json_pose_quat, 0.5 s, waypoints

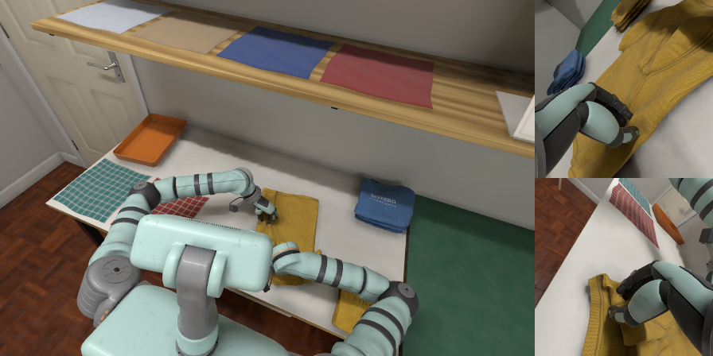R 378 17 815, 1 1 -100, 37 93 1, 21, tips 13 24 104, 18 58 105, 3 57 105. L 549 53 815, 0 0 -100, -19 98 0, 12, tips 13 -26 104, 17 -51 105, 3 -52 105. Base. Camera 27 -124 1641, 64 22 -74, 38 -92 5
{"right": {"position": [0.378, 0.017, 0.815], "rotation": [0.002, 0.190, 0.982, 0.003], "gripper": 0.021, "thumb": [0.013, 0.024, 0.104], "index": [0.018, 0.058, 0.105], "middle": [0.003, 0.057, 0.105]}, "left": {"position": [0.549, 0.053, 0.815], "rotation": [0.000, 0.095, -0.995, 0.002], "gripper": 0.012, "thumb": [0.013, -0.026, 0.104], "index": [0.017, -0.051, 0.105], "middle": [0.003, -0.052, 0.105]}, "base": [0.000, 0.000, 0.000]}

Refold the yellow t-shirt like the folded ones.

{"right": {"position": [0.381, 0.007, 0.836], "rotation": [0.001, 0.185, 0.983, 0.001], "gripper": 0.036, "thumb": [0.012, 0.015, 0.105], "index": [0.018, 0.064, 0.106], "middle": [0.003, 0.064, 0.106]}, "left": {"position": [0.547, 0.053, 0.834], "rotation": [0.001, 0.095, -0.995, 0.001], "gripper": 0.037, "thumb": [0.013, -0.015, 0.104], "index": [0.017, -0.064, 0.105], "middle": [0.003, -0.064, 0.105]}}
